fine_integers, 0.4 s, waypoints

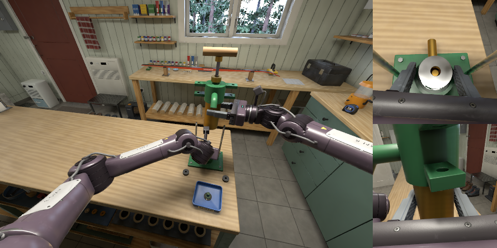R 629 -8 306, 21 98 -5, 98 -22 0, 58. L 628 -7 65, 70 -10 -71, -14 -99 0, 62. Base. Camera 147 13 588, 79 13 -61, 16 -99 0
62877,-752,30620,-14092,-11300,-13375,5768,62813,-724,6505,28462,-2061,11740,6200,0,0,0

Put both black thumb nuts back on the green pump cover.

62716,-722,31205,-14031,-11251,-13527,4766,59864,-414,7916,28424,-2037,11738,6200,12,17,0
